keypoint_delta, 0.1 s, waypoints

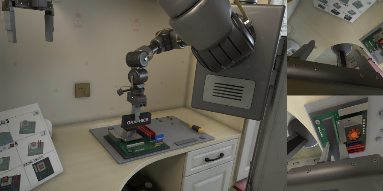R -11 424 1089, 0 100 1, -53 -1 85, 21. L -300 45 661, 0 100 0, 41 0 91, 110. Base. Camera 1351, 2 27 96, 100 -7 0

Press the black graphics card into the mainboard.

R513541470492500517514501482 L500500500
